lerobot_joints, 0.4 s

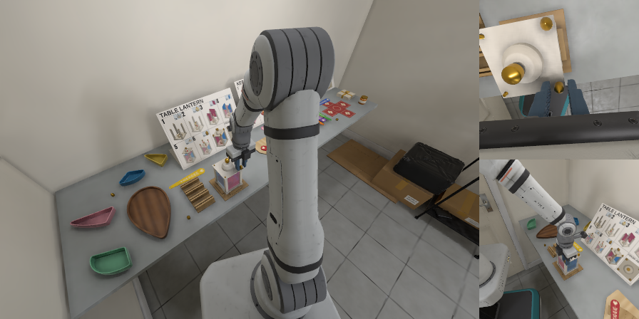R joints 0 22 120 0 38 160, 503 0 141, 0 0 -100, 33 -94 0, 24. Torso joints 485. Base. Head -14 47. Camera 1 131 736, 66 -17 -73, -24 -97 0
{"j1.pos": 0.1, "j2.pos": 22.0, "j3.pos": 119.9, "j4.pos": 0.4, "j5.pos": 38.2, "j6.pos": 160.0, "grip.pos": 22, "t1.pos": 484.8, "forward.pos": 0.0, "left.pos": 0.0, "turn_left.pos": 0.0, "pan.pos": -14.0, "tilt.pos": 47.0}

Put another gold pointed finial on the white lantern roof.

{"j1.pos": 0.1, "j2.pos": 21.2, "j3.pos": 119.7, "j4.pos": 0.4, "j5.pos": 39.2, "j6.pos": 160.0, "grip.pos": 24, "t1.pos": 484.8, "forward.pos": 0.0, "left.pos": 0.0, "turn_left.pos": 0.0, "pan.pos": -14.0, "tilt.pos": 47.0}
